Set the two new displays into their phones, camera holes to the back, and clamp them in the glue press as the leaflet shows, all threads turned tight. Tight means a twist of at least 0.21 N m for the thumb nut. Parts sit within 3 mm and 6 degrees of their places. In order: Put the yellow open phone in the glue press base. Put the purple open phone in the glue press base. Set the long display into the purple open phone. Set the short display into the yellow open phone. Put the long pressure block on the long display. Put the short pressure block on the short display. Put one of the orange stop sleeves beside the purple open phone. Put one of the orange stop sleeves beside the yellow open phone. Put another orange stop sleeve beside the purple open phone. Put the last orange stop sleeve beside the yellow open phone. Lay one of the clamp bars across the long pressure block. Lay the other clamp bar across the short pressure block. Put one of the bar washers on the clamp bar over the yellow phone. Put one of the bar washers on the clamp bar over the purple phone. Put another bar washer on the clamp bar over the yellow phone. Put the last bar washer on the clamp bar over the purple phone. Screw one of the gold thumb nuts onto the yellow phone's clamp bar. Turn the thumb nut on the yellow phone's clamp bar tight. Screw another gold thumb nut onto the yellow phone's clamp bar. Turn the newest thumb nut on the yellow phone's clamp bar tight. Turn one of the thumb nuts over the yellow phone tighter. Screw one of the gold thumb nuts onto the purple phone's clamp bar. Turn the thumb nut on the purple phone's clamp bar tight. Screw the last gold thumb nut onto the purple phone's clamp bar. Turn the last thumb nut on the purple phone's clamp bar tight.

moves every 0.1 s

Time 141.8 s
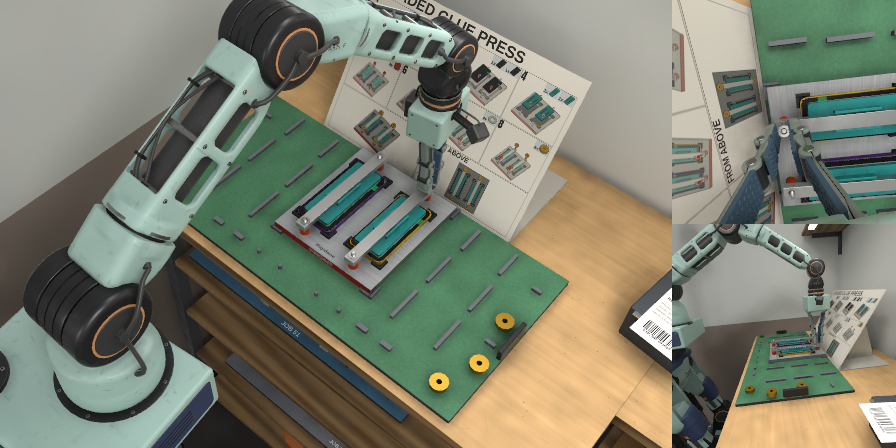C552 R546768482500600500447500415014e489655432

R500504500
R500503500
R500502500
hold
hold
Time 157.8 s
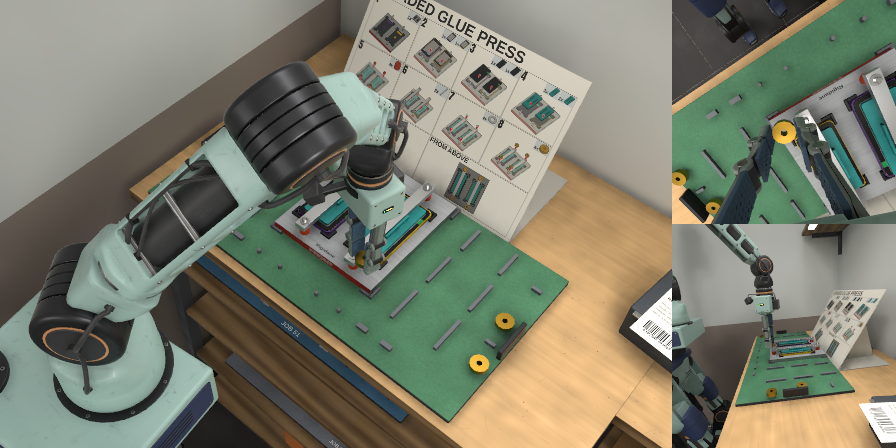C552 R516764440499600499439500579029e497636378

R490501517501478500500
R494501509501488500500
R498500503500496500500
hold
hold
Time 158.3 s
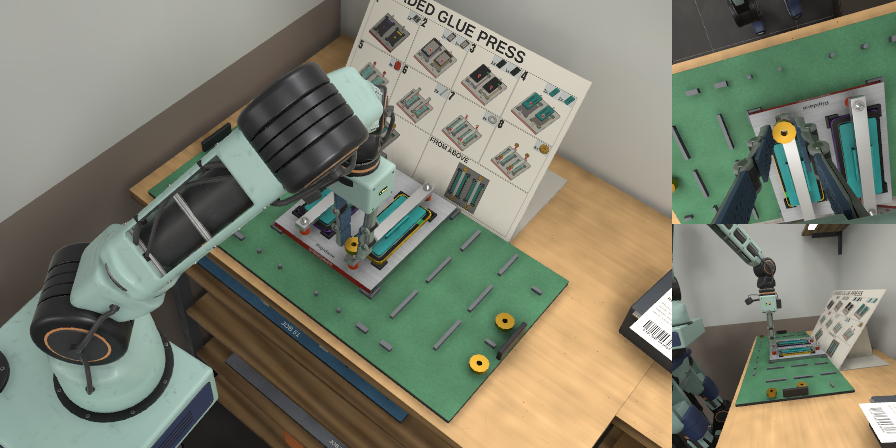C552 R513764445499600499423500564029e499637380

R501500500500500500500
R501501500
R500504499
R500506499
R500506500
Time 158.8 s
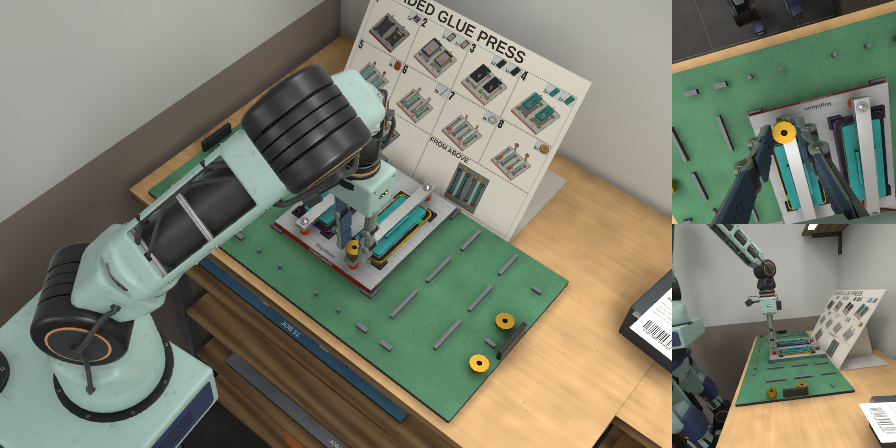C552 R513766445499600499423500564029e500638380

R500504501
hold
hold
R500501500500524500500
R500501500500548500500
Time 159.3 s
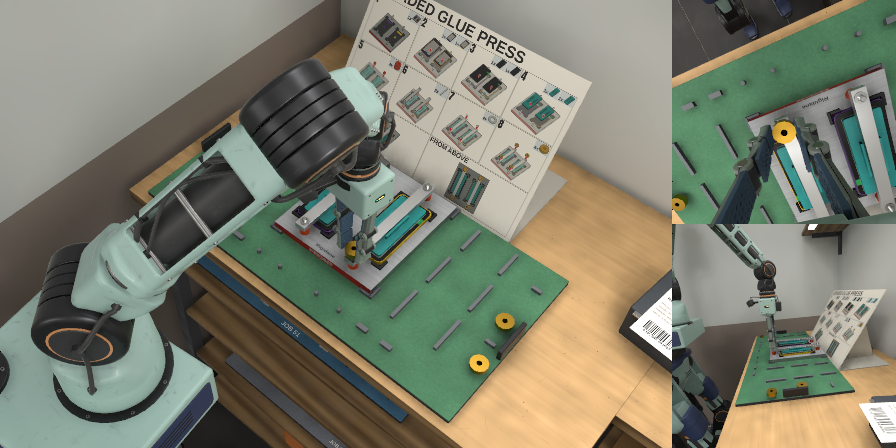C552 R513767445499600499441500581029e499638382

R500501500499557500500
R500501500499557500500
R500501500499557500500
R500501499499558499500
R499502499499557499500
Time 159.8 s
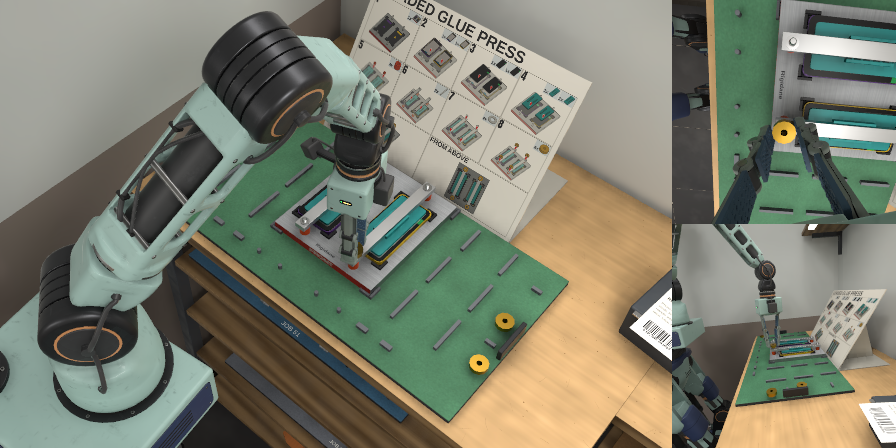C552 R514766445499600500545501589029e491632390

R499502499499557500500
R499502499499557500500
R499502499499557500500
R499502499499557500500
R499502498499557500500e491498512
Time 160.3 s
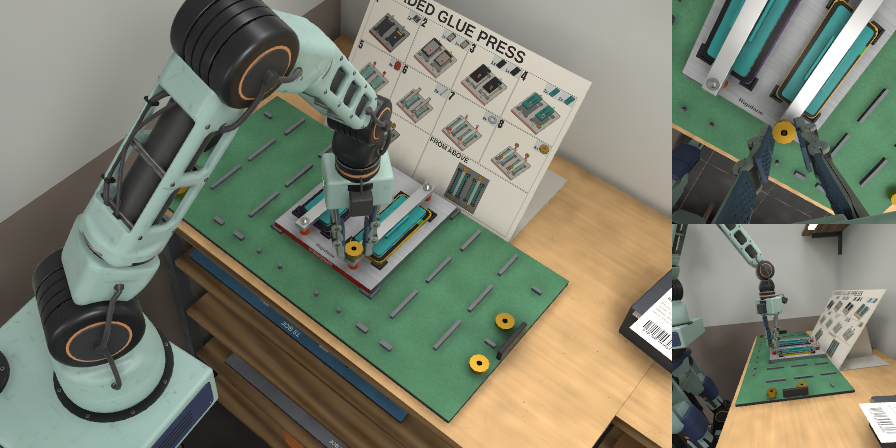C552 R514766445500600500600500502029e483629399

R499502498499557500500
R498502498499557501500
R498502498499557500500
R498502498499557500500
R498502498499557500500
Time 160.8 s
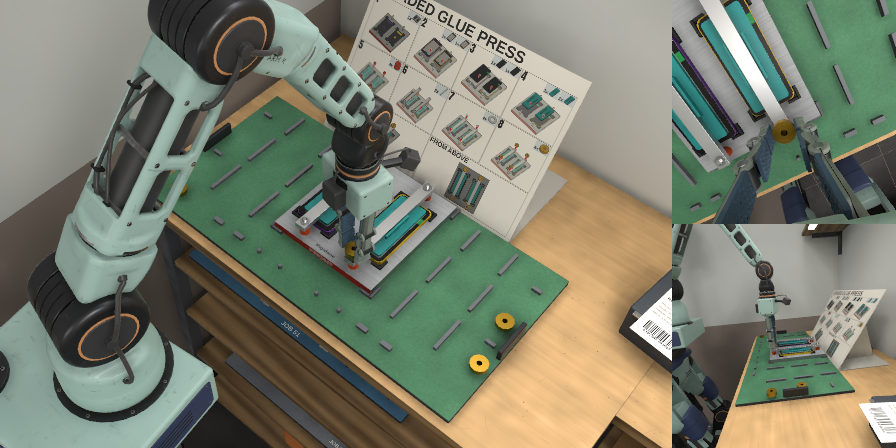C552 R514766445500600500548500413029e477628405

R498503498499557500500
R497503498499557500500
R497503498499557500500
R497503498499557500500
R497503498499558501500
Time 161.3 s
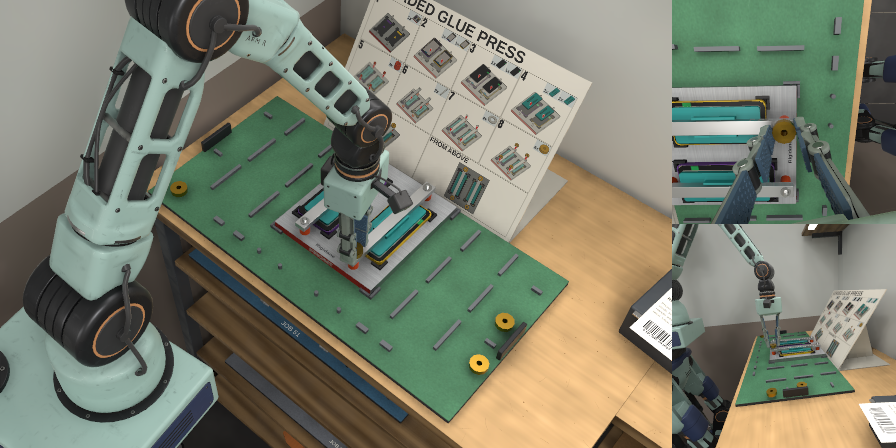C552 R514766445500600500445500416029e471628412

R497503498499558501500
R497503498499557500500
R497503498499556500500e490504513
R497503498499557500500
R497503498498557500500
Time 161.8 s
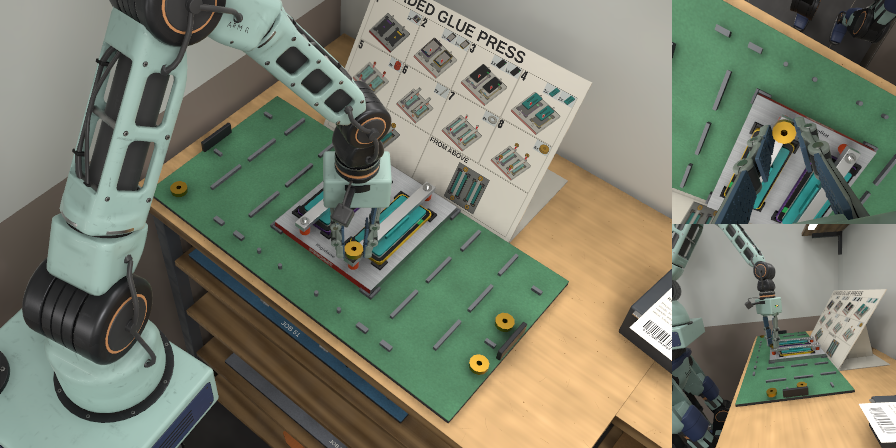C552 R514766445500600500400500510029e465629419

R497503498498557500500
R497503498499558500500
R497503498499554500500
R498503498499533500500
hold
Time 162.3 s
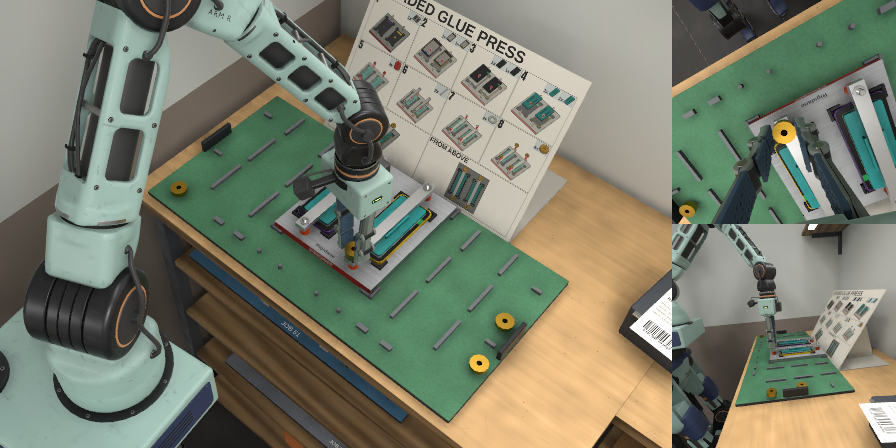C552 R514766445500600500440500580029e458632427

R498503498499501501500
hold
R500500500500500500500
hold
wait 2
R499501499499474501510
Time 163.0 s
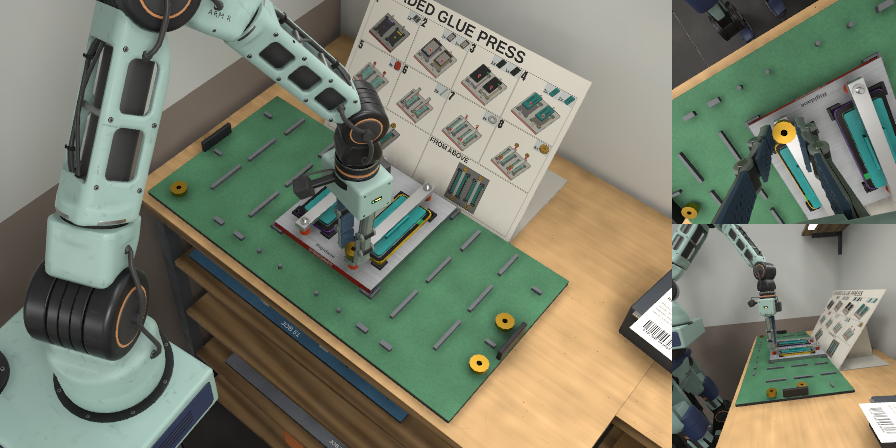C552 R514766445500600500442500581029e458632427

R498503498499449501508
R498503498500441501500
R499501500500440501500
R500500500500441501500
R501499501501441501500
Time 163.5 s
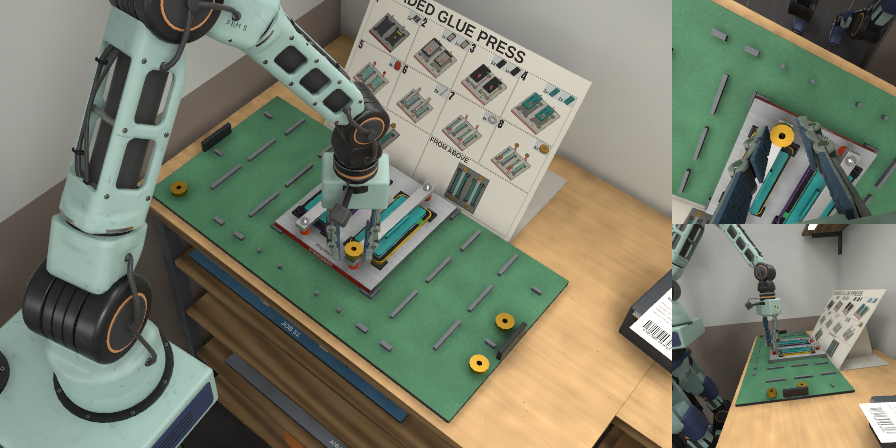C552 R513767445499600498401499490037e465630420

R500499500501441501500
R500500500500441501500
R500500500500441501500
R500500500501442501500
R500500500501441501500
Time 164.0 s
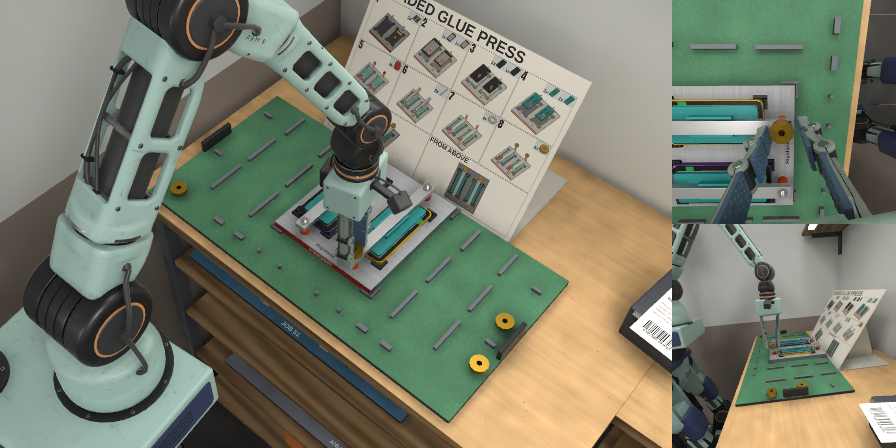C552 R513767445499600499466499406037e471628413

R500500500500441501500
R501500501500441501500
R501500500501441501500
R500500500501441501500e514501483
R500500500501441500500
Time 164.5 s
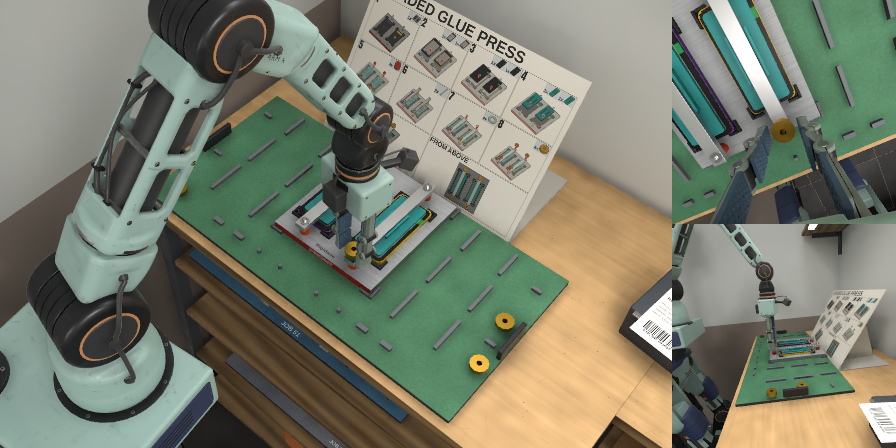C552 R513767445499600499570500429037e478628405

R500500500500441500500
R500500500500441501500
R500500500500441501500
R500500500501442500500
R500500500501442500500
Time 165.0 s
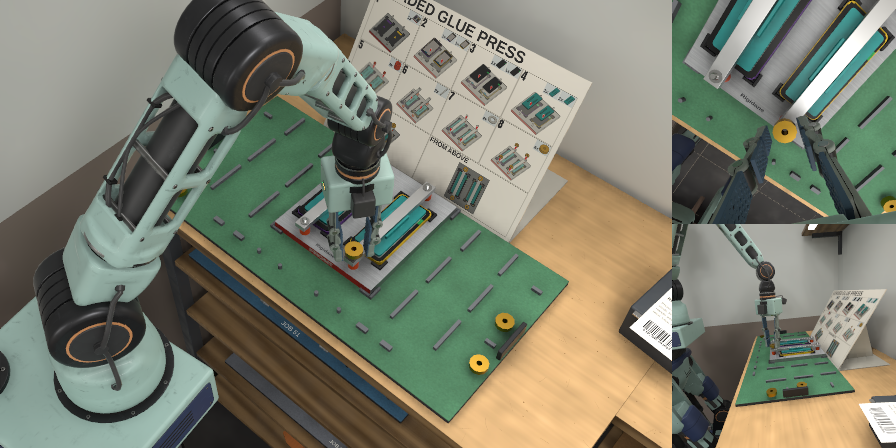C552 R513767445499600499595501532037e484630398

R500500500500441500500
R501499500500441500500
R500500501500441501500e518508483
R500500500500442501500
R501500500500442500500
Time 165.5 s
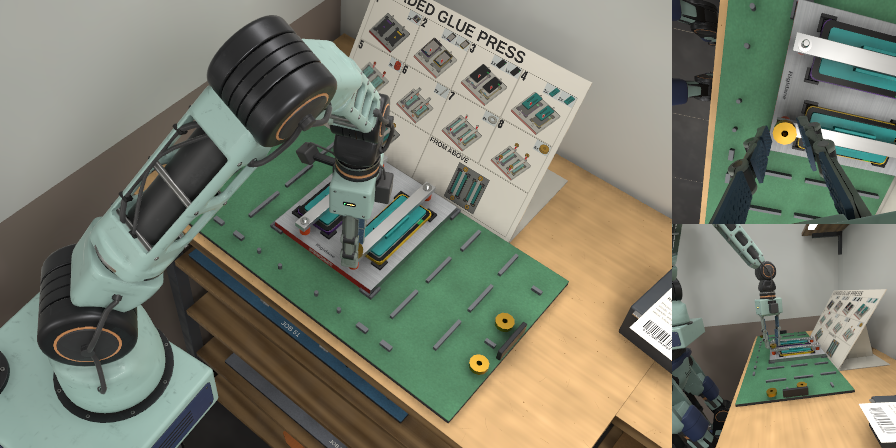C552 R513767445499600499522502597037e493633389

R500500500501441500500
R500500500501446500500
R501500500500467500500
R500500500500488500500
hold
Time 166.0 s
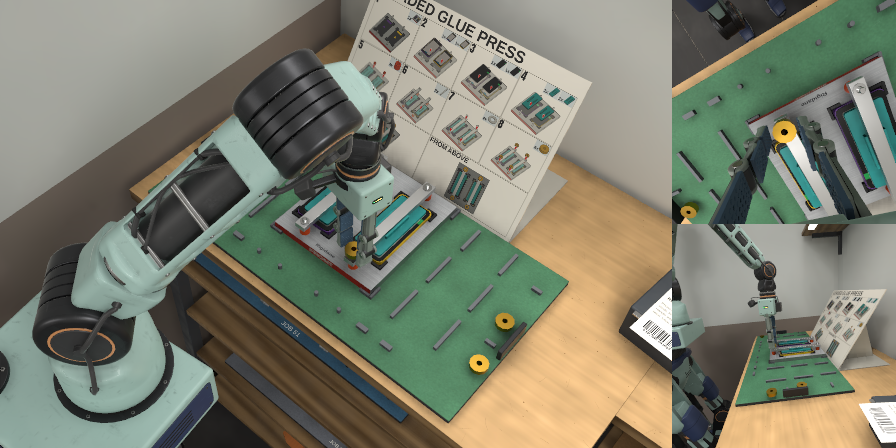C552 R514767445499600499440501580037e498637384

hold
R500500500500501500483
R500500500500506500500
R500500500500526500500
R500501500499547500500
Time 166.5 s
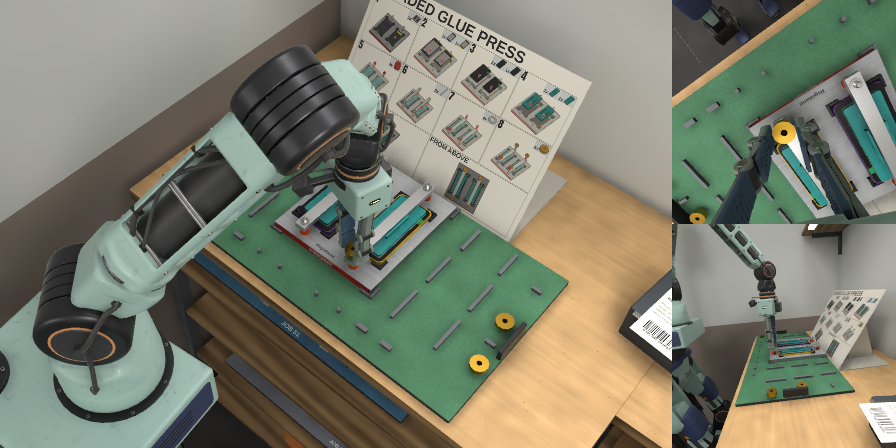C552 R513767445499600499455501589029e497636385

R500501500499557500500
R500501499500560500500
R499501499500560500500
R499501499499559500500
R499501499499558500500
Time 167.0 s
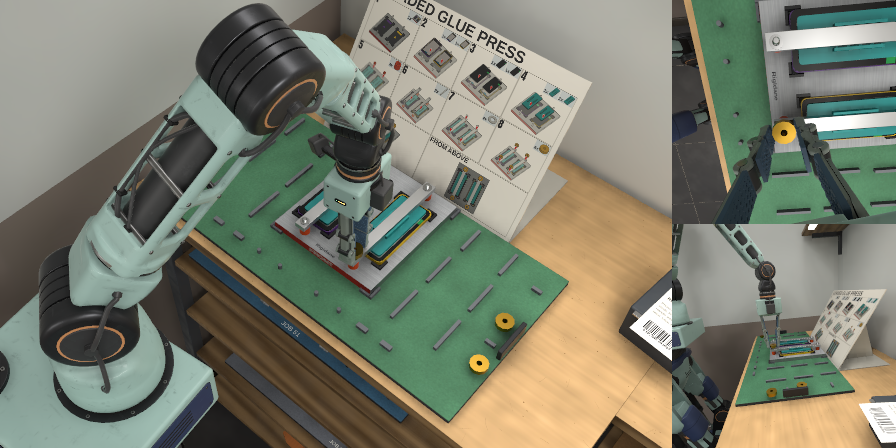C552 R514767445499600500551501586029e489631393

R499501499499559500500
R499501499499559500500
R499501499499559500500
R499501499499559500500e490498513
R498502499499559500500
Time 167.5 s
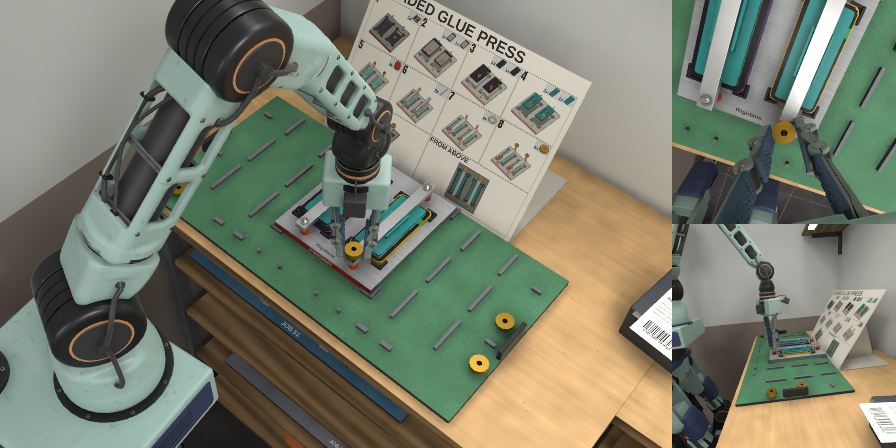C552 R514767445500600500598500481029e481629401

R498502498499559500500
R498502498499559500500
R499502499499559500500
R500501500499559500500
R500501499499559500500
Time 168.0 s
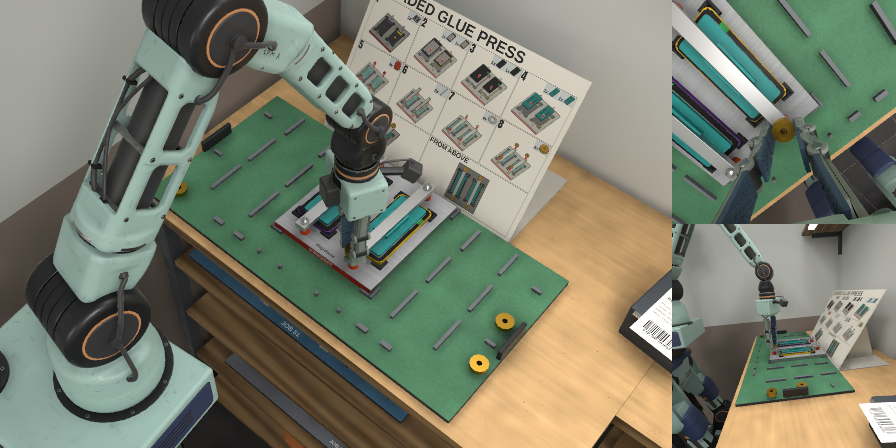C552 R513767445499600500525500403027e475628408

R500501499499559499492
R500502498499559499500
R500502498499559499500
R500502497498559500500
R499502497498559500500
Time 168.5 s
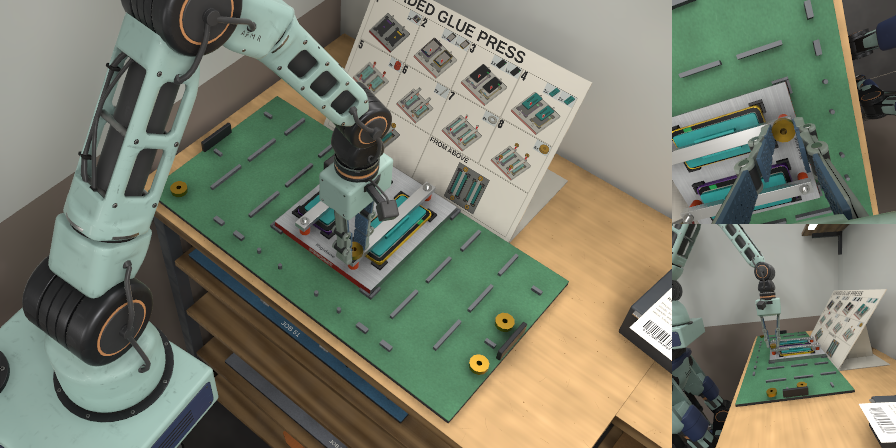C552 R514767446499600500424499435027e468629416

R499502496498559499500e489503513
R498502496498559500500e489504513
R498502496499559500500e488505516
R497502496498559500500e486506517
R497502496498559500500
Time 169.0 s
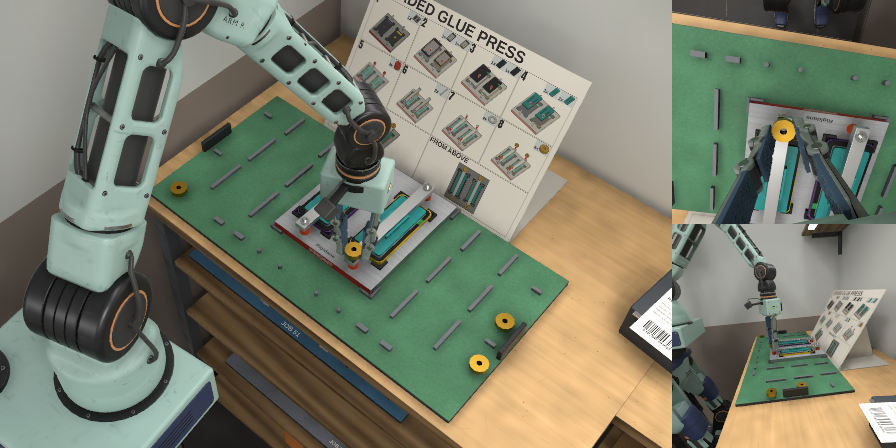C552 R514767446500600500409500541027e462631423

R496502496498555500500
R496502496498534500500
R496502496498512501500
hold
hold
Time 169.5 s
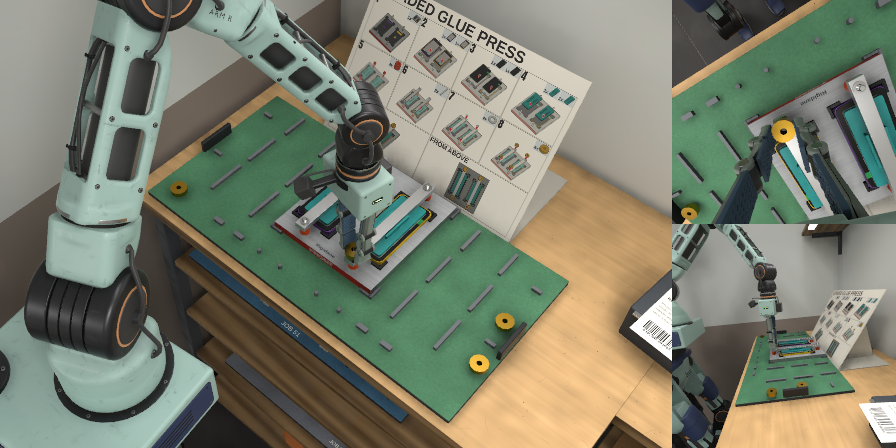C552 R515767446500600500443500582027e458632427

R500500500500500500500
hold
hold
hold
R498501498499473501510
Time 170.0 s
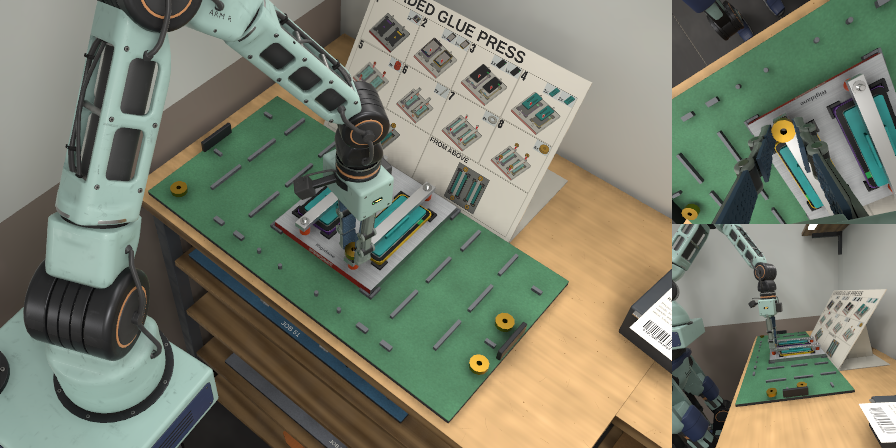C552 R515767446500600500439500579027e458633428

R496502497499449502500
R497501497499441501500
R499500499500440501500
R500500501501441501500
R501500501501441501500
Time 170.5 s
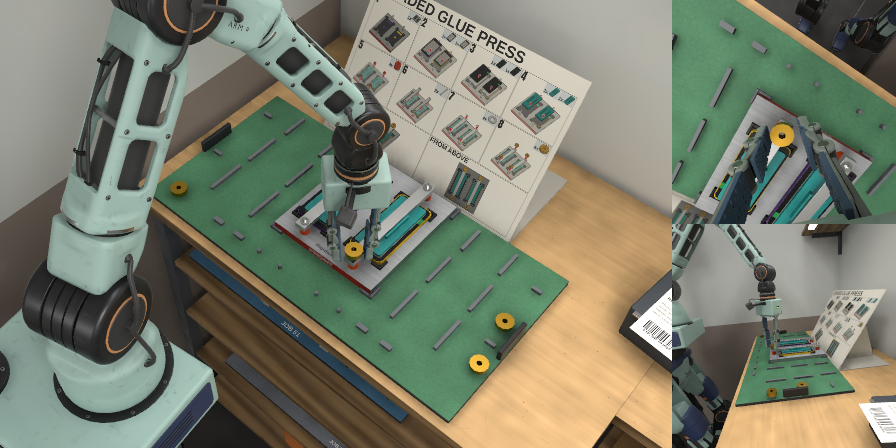C552 R513768445499600499402499480037e465630420

R500499500500441501500
R500499500500441501500
R500500500501441501500
R500500500501441501500
R500500500501441501500
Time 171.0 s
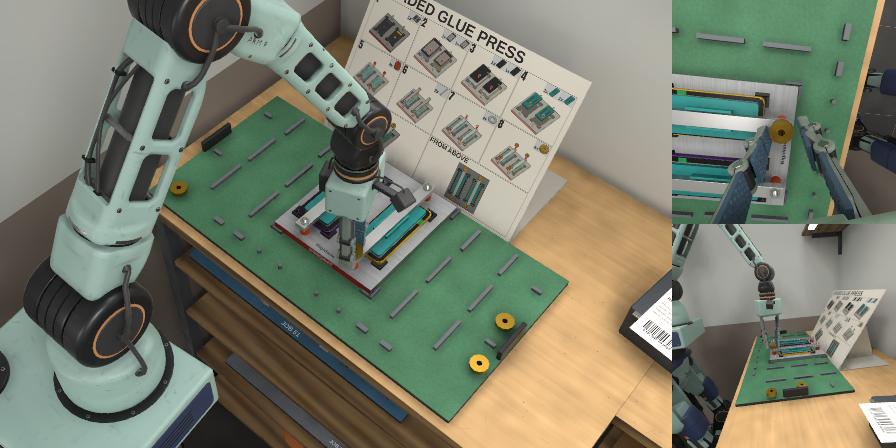C552 R513767445499600499476499403037e471628413

R500500501501442501500
R501500500500441500500
R501500500500441500500
R500500500500441501500e515501484
R500500500500441501500
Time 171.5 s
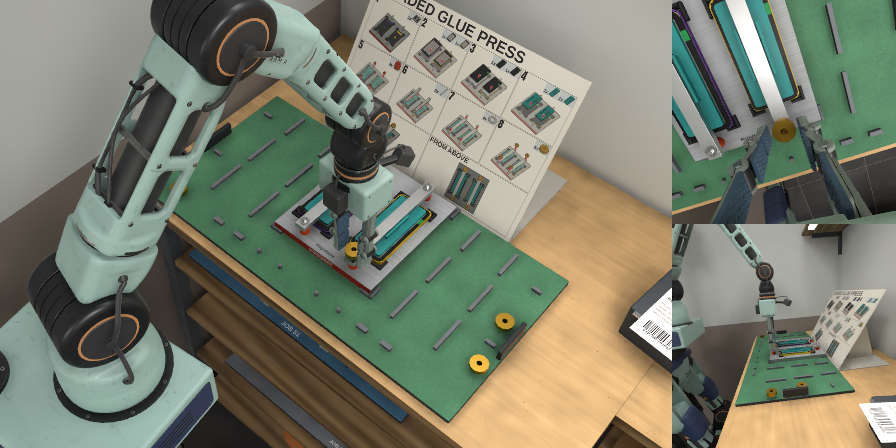C552 R513767445499600499577500437037e478629406

R500500500501442501500
R500500500501441501500
R500500500500441500500
R500500500500442500500
R500500500500441501500
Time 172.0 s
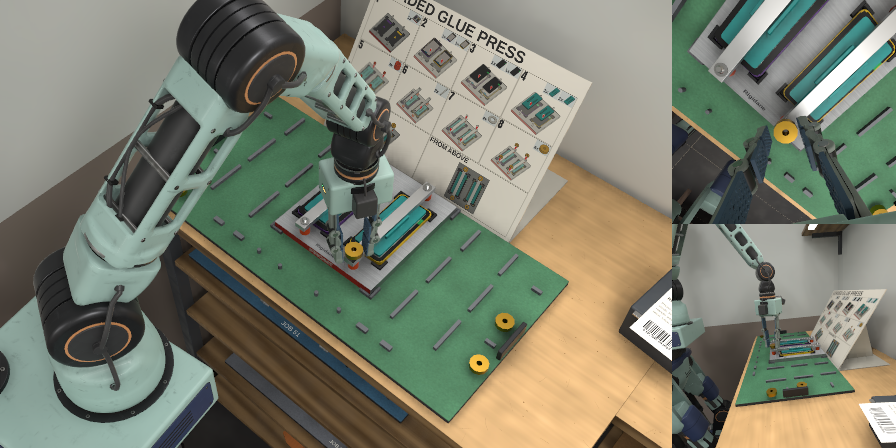C552 R513768445499600499591501542037e485630398

R501500500500441501500
R500500500501441500500
R500500501501442500500
R500499500500442500500
R501500500500441500500
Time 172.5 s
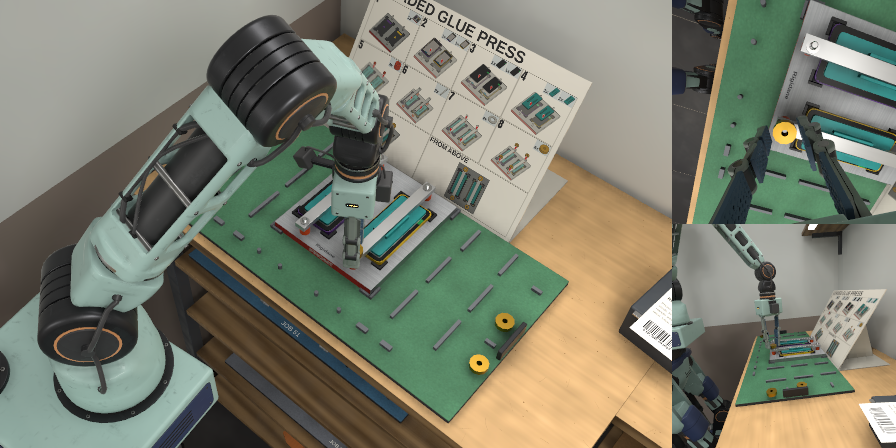C552 R513767445499600499502501600037e492633390

R500500500500441501500e518511482
R500500500500445501500
R501500500500466500500
R500500500500489500500
hold
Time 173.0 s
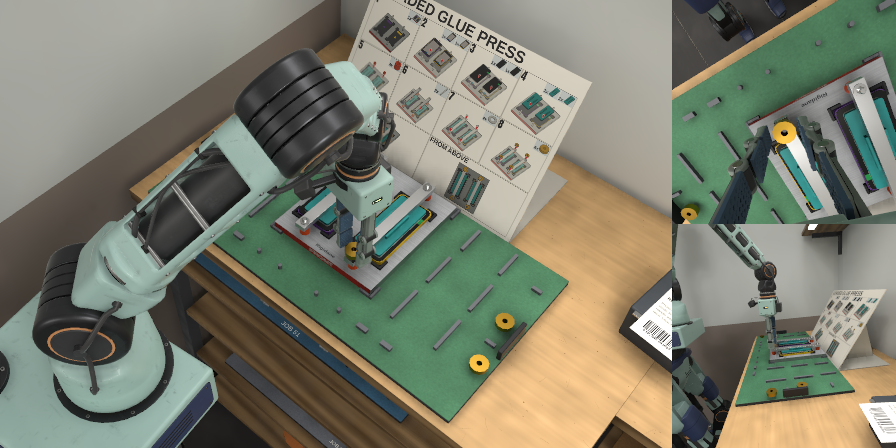C552 R513767445499600498441501581037e498637384

hold
R500500500501501500483
R500500500500505500500
R500500500500525500500
R500501500500547500500
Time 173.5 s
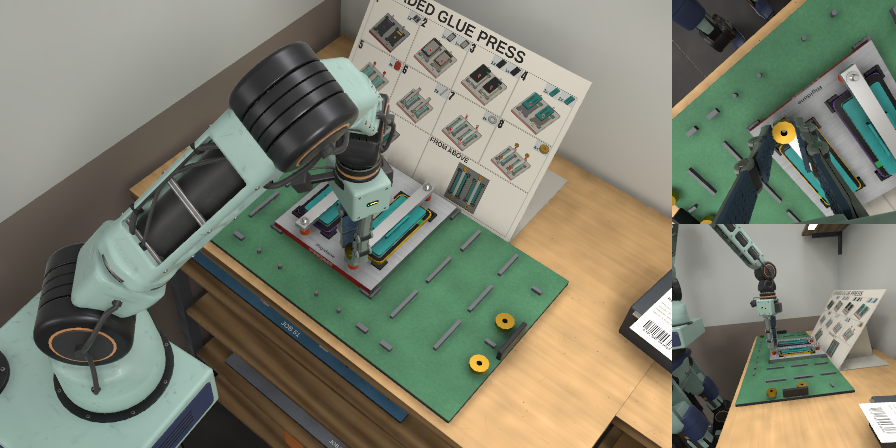C552 R513767445499600499465501593027e497636385

R499501500500557500500
R499501500499559500492
R499501499499559500500
R499501499499559500500
R499501499499559500500
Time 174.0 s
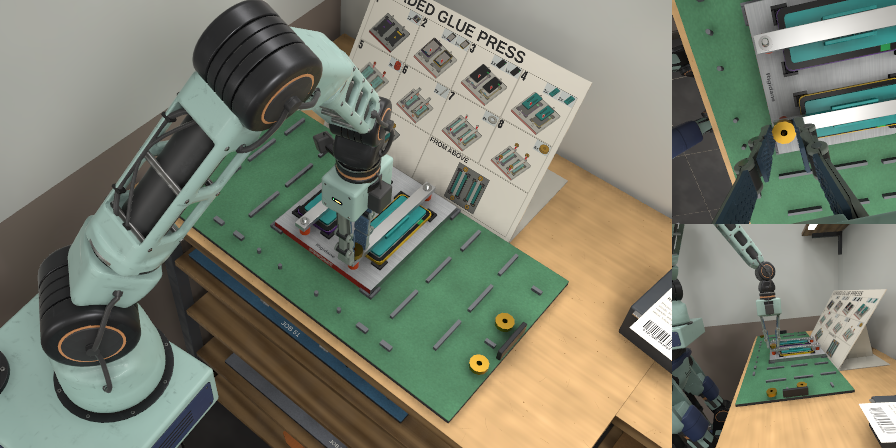C552 R514767445499600500560501580027e489631394

R499501499499559500500
R499501499499560500500
R499501499499559500500
R498501499499558500500
R498502499499559501500
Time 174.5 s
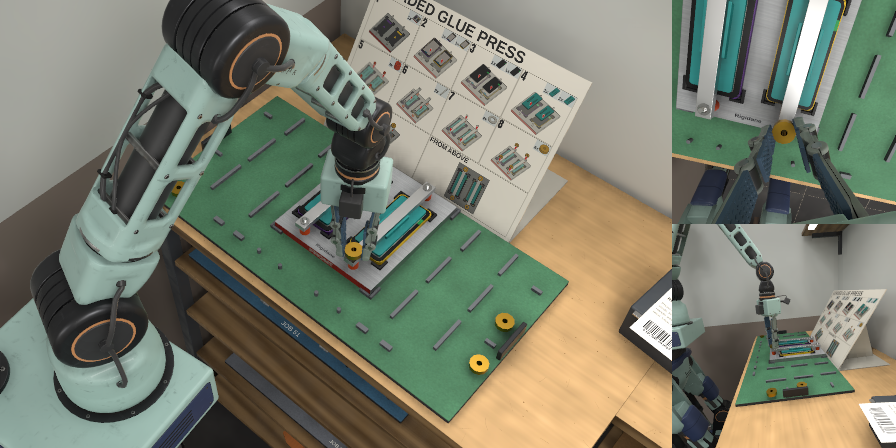C552 R514767445500600500598500480027e481629402

R498502499499559501500e491500512
R498502499499559500500
R498502499499559500500
R498502498499559500500
R498502498499558500500
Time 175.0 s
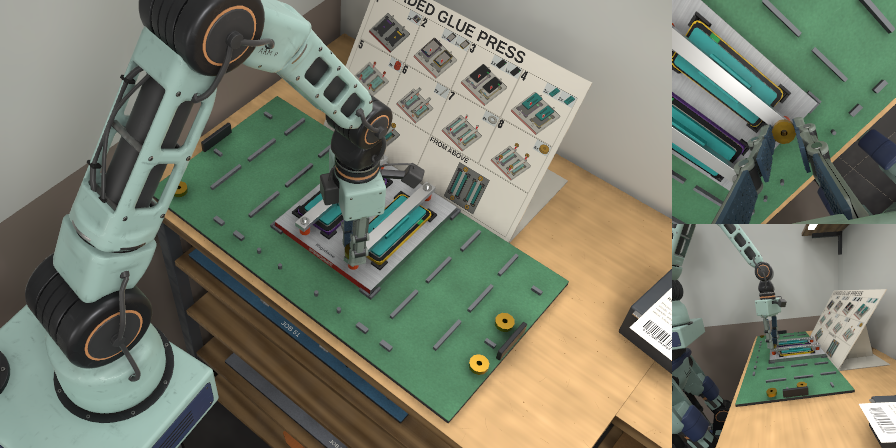C552 R514767445500600500514500401027e475628408

R498502498499559500500
R498502498499559500500
R497502498499559500500
R497502498499559500500
R497502498499559500500
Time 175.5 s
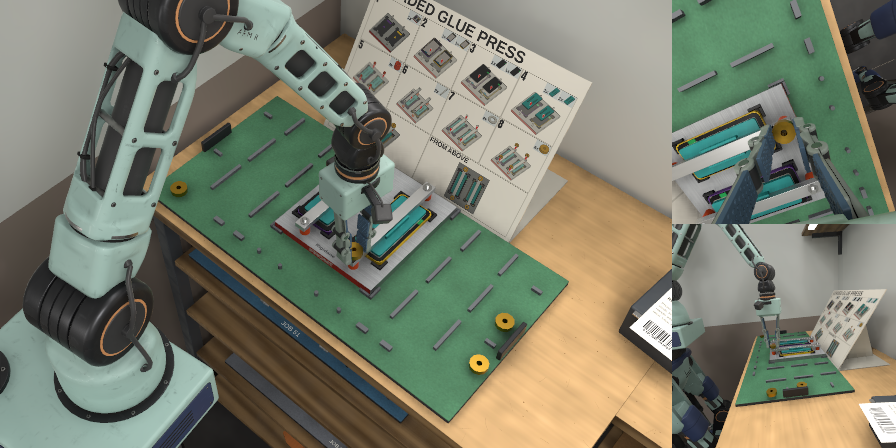C552 R514767445500600500423500436027e468629416

R497502498499559500500e491504514
R497503498499559500500
R497503498499558500500
R497503498499558500500
R497503498498559500500
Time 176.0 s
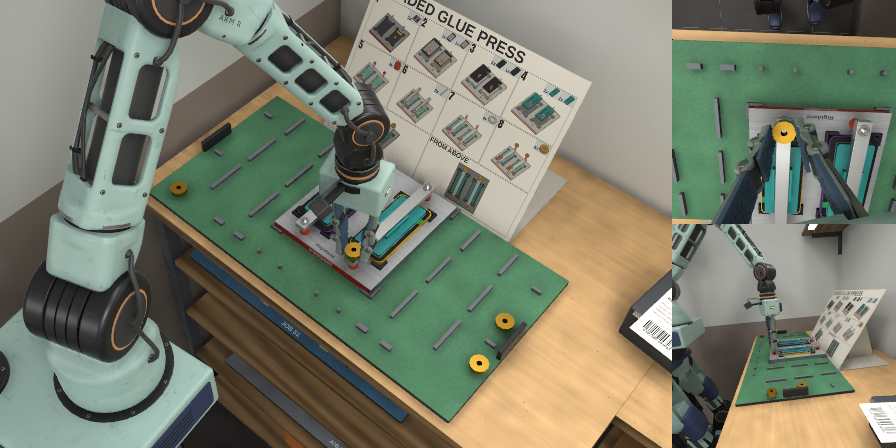C552 R514767445500600500414500551027e462631424

R497503498498555500500
R497503498499534500500
hold
R497503498499501501500
hold
R500500500500500500500
hold
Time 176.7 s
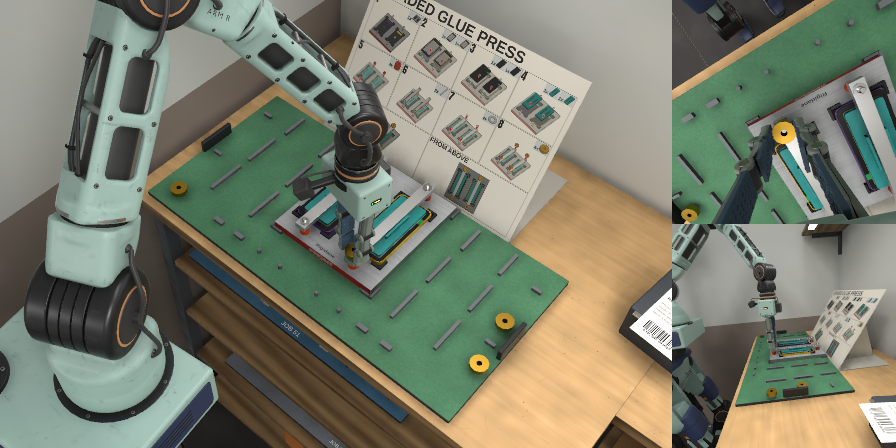C552 R514767445500600500443500582027e458633428

hold
hold
R499501499499474501510
R498502498499449501500
R498502498499441501500
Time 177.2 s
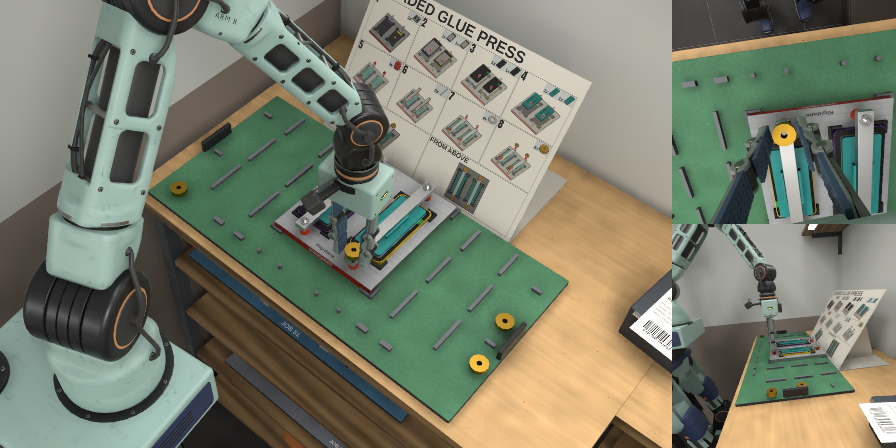C552 R514768445500600499411500546037e460632426

R499501500500441501500
R500500501501441501500
R500500500501440501500
R500499500500441501500
R500499500500441501500
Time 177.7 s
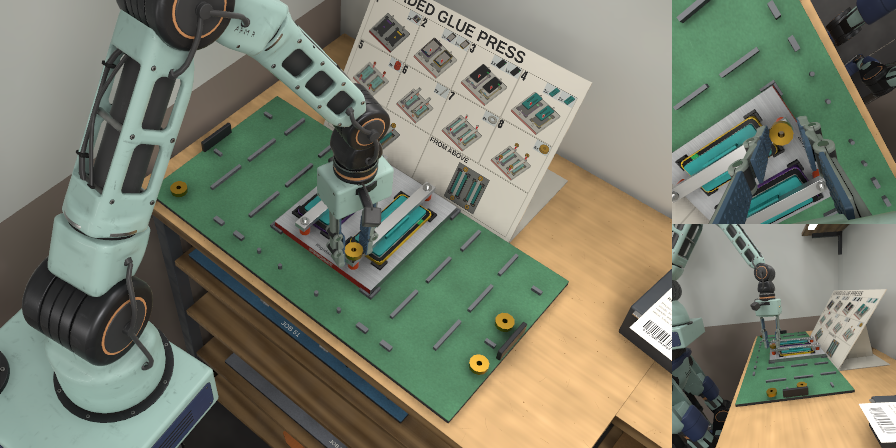C552 R513768445500600498421499439037e467629418

R501500500500441501500
R501500500501442501500
R500500501501441501500
R500500500500441501500
R500500500500441501500
